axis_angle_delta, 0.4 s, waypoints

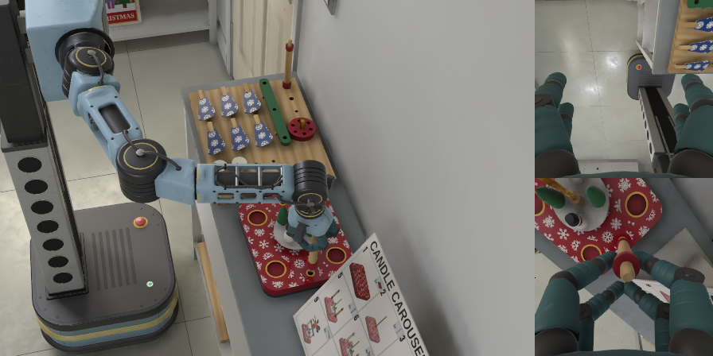R 473 -560 183, 14 13 -98, 75 -66 2, 12, tips 19 -12 130, 19 16 131, -19 6 130, -19 -5 130. L 402 253 320, 0 0 -100, 0 -100 0, 112, tips 19 66 131, 19 -66 131, -19 -66 131, -19 66 131. Base. Camera 125 -1450 1475, 17 63 -76, 97 -22 4

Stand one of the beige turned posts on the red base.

right position: 0.0 0.1 0.0; gripper: 0.0; thumb: 0.0 1.0 -0.4; index: 0.0 -1.7 -0.7; middle: 0.0 -1.4 -0.7; ring: 0.0 1.4 -0.7
left position: 0.0 0.0 0.0; rotation: -0.83 -0.56 0.00 0.1
base: 0.0 0.0 0.0
